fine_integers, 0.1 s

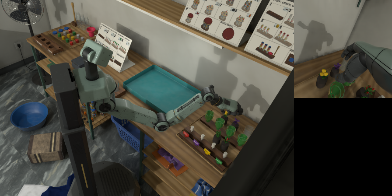R 864 -168 184, 37 8 -92, 76 -59 26, 71, tips 19 11 149, 31 101 150, 8 101 150, -13 48 80. Base. Camera -116 -1086 1400, 28 68 -68, 93 -36 3
86409,-16755,18435,26538,13665,5686,7120,1939,1101,14883,3105,10136,15006,819,10124,15007,-1327,4801,7953,0,0,0

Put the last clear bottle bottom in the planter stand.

88754,-20918,17741,26530,12967,5990,7156,1941,1083,14882,3103,10153,15006,814,10174,15010,-1326,4800,7962,-2,-2,-2
